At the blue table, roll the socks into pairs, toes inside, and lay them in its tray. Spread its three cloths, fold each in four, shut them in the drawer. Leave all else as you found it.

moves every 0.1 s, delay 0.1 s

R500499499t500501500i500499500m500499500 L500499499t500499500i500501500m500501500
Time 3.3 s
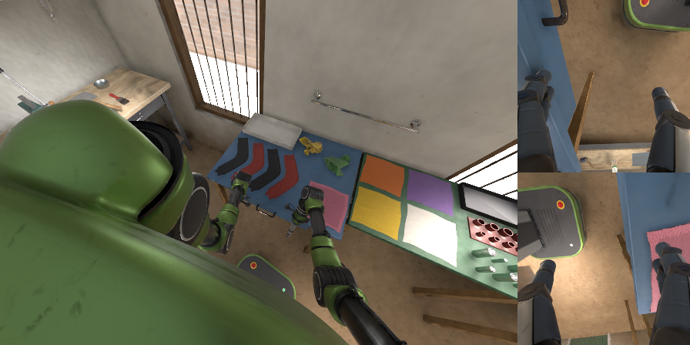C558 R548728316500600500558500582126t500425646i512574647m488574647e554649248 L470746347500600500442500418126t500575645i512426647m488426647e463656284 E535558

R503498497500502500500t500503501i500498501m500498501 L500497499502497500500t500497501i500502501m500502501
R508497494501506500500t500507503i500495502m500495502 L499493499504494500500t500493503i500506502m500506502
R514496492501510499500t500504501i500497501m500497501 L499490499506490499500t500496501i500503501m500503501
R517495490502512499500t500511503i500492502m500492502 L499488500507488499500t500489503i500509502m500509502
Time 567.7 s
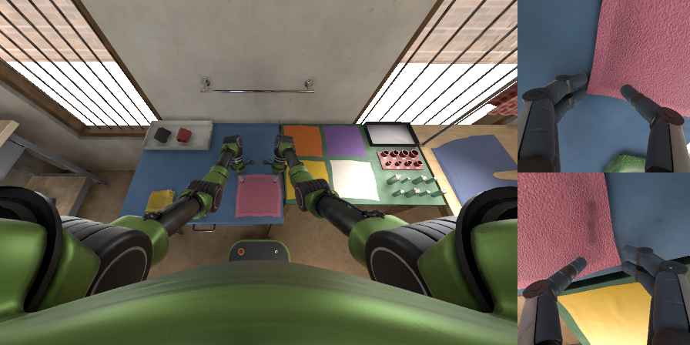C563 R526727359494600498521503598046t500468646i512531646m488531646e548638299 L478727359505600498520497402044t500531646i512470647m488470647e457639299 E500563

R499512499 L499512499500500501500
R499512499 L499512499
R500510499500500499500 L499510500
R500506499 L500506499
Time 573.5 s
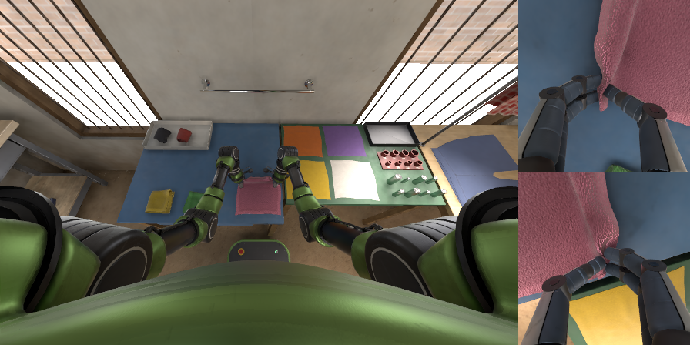C563 R525725352486598517519485597000t500493643i512509645m488509645e552650276 L479725352513597518518515403001t500508642i512489645m488490645e453650276 E500563

R500492491509497502500 L500491492508502498500
R501492491509497501500 L500492491509503499500
R501492491509497501500 L500492491509503499500
R501492490509498501500 L500492490510503499500
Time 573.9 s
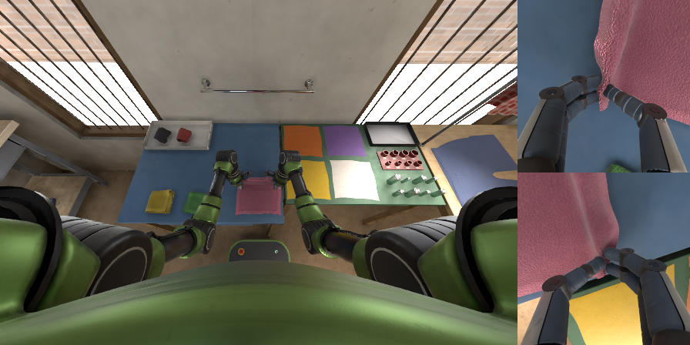C563 R525722349484595527516475596000t500493643i512509645m488509645e553653268 L479722350516595527515525404001t500507642i512489645m488490645e451653268 E500563

R500493489509498502500 L500492489510503498500t500495498
R500493489510497502500 L500493488509503498500
R500494489510497502500 L499494488509503499500
R500494488510497501500 L500495488509503499500
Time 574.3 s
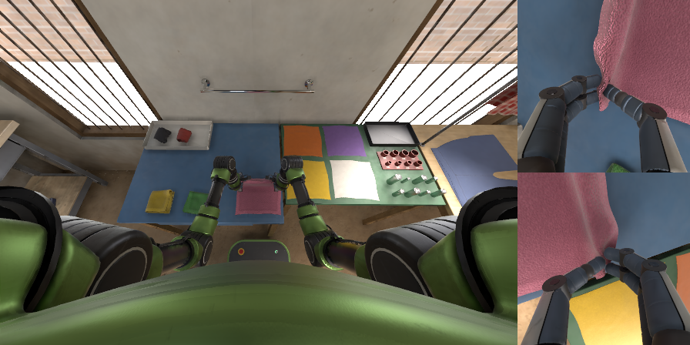C563 R525719346481591537513465593000t500494643i512509645m488509645e555654259 L479719346519591537512535407001t500507642i512489645m488490645e449654259 E500563

R500495487510497500500 L500495488510503500500
R500495487510497499500 L500495487510503501500
R500495486509496498500 L500495486510503502500
R500495485509496498500 L500496485509504502500
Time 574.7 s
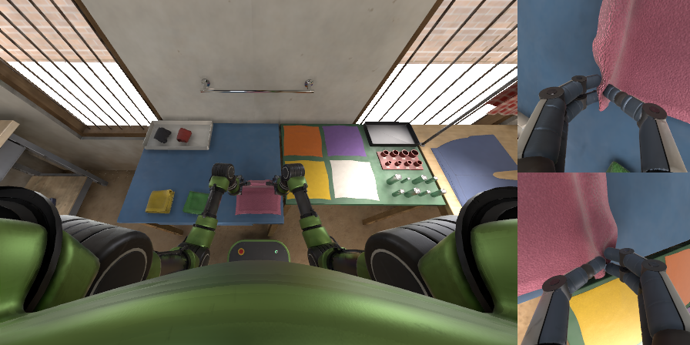C563 R525718342480586547510454588000t500494643i512509645m488509645e557655249 L478717343520586547509546412001t500507642i512489645m488490645e447655249 E500563

R501496484509496498500 L500496484509504502500
R500497484509497498500 L500497483509504502500
R500498483509497498500 L500498483509503502500i500507497
R500499482509496498500 L500499483509503502500
